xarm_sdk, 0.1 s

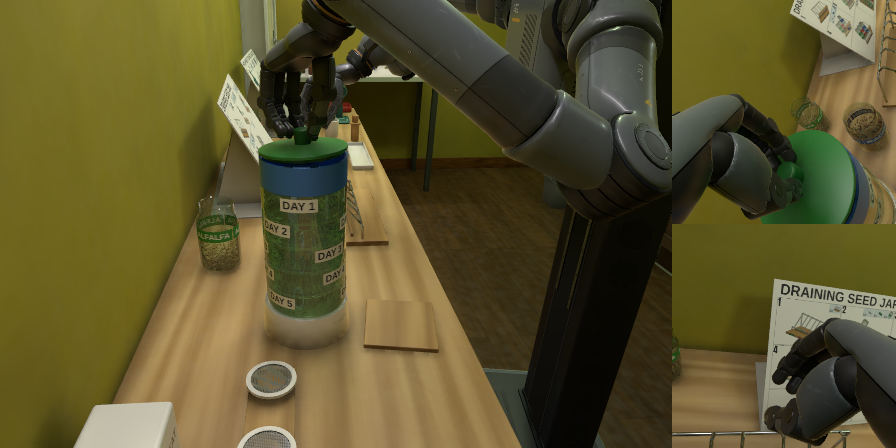R 517 -45 1028, 17 38 -91, 97 -23 9, 23, tips 16 27 123, 25 66 125, 6 66 125, -14 67 121. L 483 357 1115, 0 5 -100, -80 60 2, 15, tips 17 -31 123, 25 -62 125, 6 -62 125, -13 -57 121. Base. Camera 384 983 1273, 8 -90 -43, -100 -9 1
right.set_servo_cartesian([517.0, -44.5, 1028.0, 174.3, -24.0, 78.9])
right.set_gripper_position(200)
right.move_thumb(16.3, 27.2, 123.3)
right.move_index(25.3, 66.2, 124.7)
right.move_middle(5.6, 66.4, 124.5)
right.move_ring(-14.4, 66.9, 120.9)
left.set_servo_cartesian([483.0, 356.8, 1114.9, 178.6, 2.2, -127.0])
left.set_gripper_position(134)
left.move_thumb(17.2, -30.5, 123.1)
left.move_index(24.9, -61.9, 124.9)
left.move_middle(5.6, -62.4, 124.7)
left.move_ring(-13.4, -56.6, 120.9)
base.move(0.0, 0.0, 0.0)

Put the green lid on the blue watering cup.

right.set_servo_cartesian([517.4, -44.9, 1027.8, 174.4, -24.0, 78.9])
right.set_gripper_position(202)
right.move_thumb(16.4, 27.0, 123.3)
right.move_index(25.2, 67.0, 124.2)
right.move_middle(5.6, 66.4, 123.9)
right.move_ring(-14.5, 67.0, 120.9)
left.set_servo_cartesian([483.1, 357.8, 1110.4, 180.7, 2.3, -126.9])
left.set_gripper_position(0)
left.move_thumb(19.6, -46.5, 118.1)
left.move_index(23.8, -50.8, 120.8)
left.move_middle(5.6, -55.8, 121.8)
left.move_ring(-13.1, -57.1, 120.7)
